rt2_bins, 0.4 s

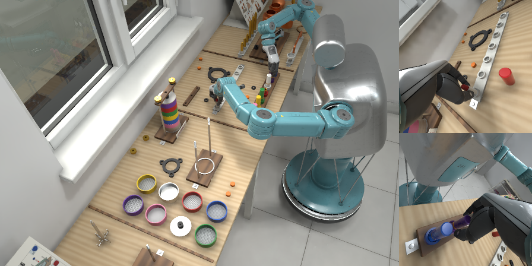R 382 -219 82, 0 0 -100, -34 94 0, 25, tips 15 19 124, 15 74 125, 7 44 74. L 639 3 49, 0 0 -100, -64 77 0, 3, tips 15 -34 124, 17 -59 125, 6 -44 71. Base. Camera 467 1139 1177, 15 -63 -76, -98 -17 -5

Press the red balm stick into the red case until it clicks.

0 134 127 157 128 128 128 189 128 128 128 128 128 128 128 128 128 122 120 154 130 127 130 255 128 128 128 128 128 128 128 128 126 128 128 128
